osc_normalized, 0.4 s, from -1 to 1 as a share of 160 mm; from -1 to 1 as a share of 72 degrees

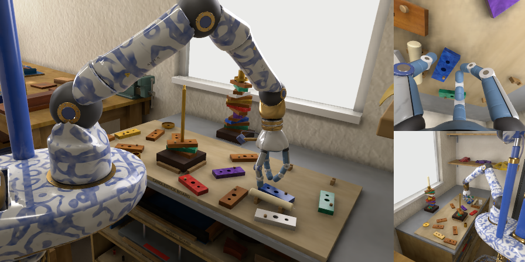R 571 -129 53, 4 -15 -99, 97 23 0, 35, tips 0 -56 146, 9 5 147, -9 5 147. Base. Camera -49 -721 499, 48 80 -36, 87 -49 5

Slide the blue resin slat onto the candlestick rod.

[-0.002, 0.001, -0.105, 0.000, 0.000, 0.000, 0.51, 0.000, 0.000, 0.000, 0.000, 0.000, 0.000, 0.000, 0.000, 0.000, 0.000, 0.000, 0.000]
